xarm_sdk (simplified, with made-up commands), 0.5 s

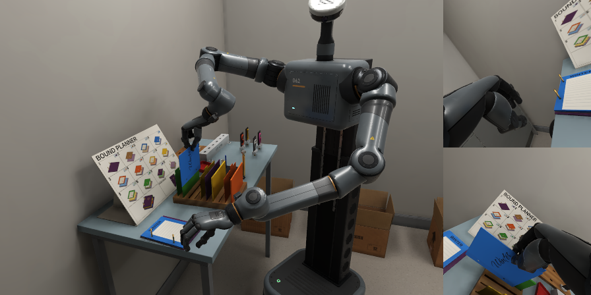R 543 -230 253, 8 -12 -99, 54 -83 14, 0, tips 16 43 123, 24 54 124, 6 54 124, -14 43 57. L 734 40 78, 42 -28 -86, -81 32 -50, 26, tips 17 -26 124, 25 -68 125, 6 -68 125, -14 -68 121. Base. Camera 1095 660 639, -58 -74 -35, -77 63 -5
right.set_servo_cartesian([543.1, -229.7, 253.3, 171.9, -0.1, 32.8])
right.set_gripper_position(0)
right.move_thumb(16.2, 42.8, 122.7)
right.move_index(24.1, 54.2, 124.3)
right.move_middle(5.6, 54.0, 124.3)
right.move_ring(-13.5, 42.7, 56.5)
left.set_servo_cartesian([733.7, 39.9, 77.8, -150.1, -5.6, -114.5])
left.set_gripper_position(228)
left.move_thumb(16.7, -25.6, 124.1)
left.move_index(25.4, -67.8, 124.9)
left.move_middle(5.6, -68.0, 124.5)
left.move_ring(-14.5, -68.2, 121.1)
base.move(0.0, 0.0, 0.0)

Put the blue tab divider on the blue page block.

right.set_servo_cartesian([583.0, -202.9, 275.1, 180.2, -8.2, 22.0])
right.move_thumb(23.6, 80.2, 100.0)
right.move_index(22.2, 33.4, 113.5)
right.move_middle(5.6, 34.6, 112.5)
right.move_ring(-13.4, 42.8, 56.4)
left.set_servo_cartesian([733.8, 39.5, 78.0, -150.1, -5.6, -114.5])
left.set_gripper_position(225)
left.move_thumb(16.6, -25.6, 124.1)
left.move_index(25.2, -68.0, 124.9)
left.move_middle(5.6, -68.1, 124.6)
left.move_ring(-14.7, -68.4, 121.1)
